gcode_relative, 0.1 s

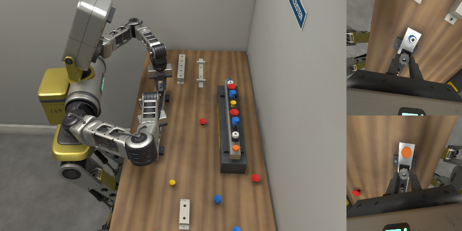R 306 -115 90, 0 1 -100, -97 -22 0, 26. L 343 202 90, 0 0 -100, 100 7 0, 26. Base. Camera 353 -1013 1113, 3 70 -71, 100 -5 -2

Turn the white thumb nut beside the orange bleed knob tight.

T1 G91 G1 X0.4 Y0.1 Z-0.1 A-0.1 B-0.1 C-9.3 S0.1
T2 G91 G1 X0.0 Y-1.0 Z0.0 A0.0 B0.0 C-11.6 S0.0
